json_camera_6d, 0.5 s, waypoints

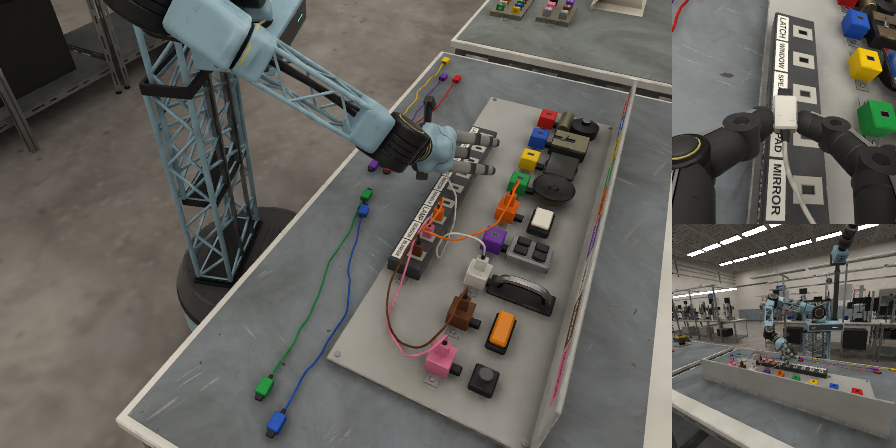R 251 -162 1135, 51 -6 86, 85 17 -49, 13, tips 0 -18 175, 30 97 175, 0 18 177, -30 98 175. Base. Camera 773, 0 -72 -69
{"arm": {"position": [0.251, -0.162, 1.135], "rotation": [0.113, -0.984, -0.138, 0.854, 0.167, -0.493], "gripper": 0.013, "thumb": [0.000, -0.018, 0.175], "index": [0.030, 0.097, 0.175], "middle": [0.000, 0.018, 0.177], "ring": [-0.030, 0.098, 0.175]}, "base": [0.000, 0.000, 0.000]}

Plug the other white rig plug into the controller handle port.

{"arm": {"position": [0.249, -0.163, 1.104], "rotation": [0.265, -0.905, 0.333, 0.887, 0.093, -0.452], "gripper": 0.000, "thumb": [0.000, 0.018, 0.154], "index": [0.030, 0.096, 0.176], "middle": [0.000, -0.034, 0.141], "ring": [-0.030, 0.095, 0.176]}, "base": [0.000, 0.000, 0.000]}
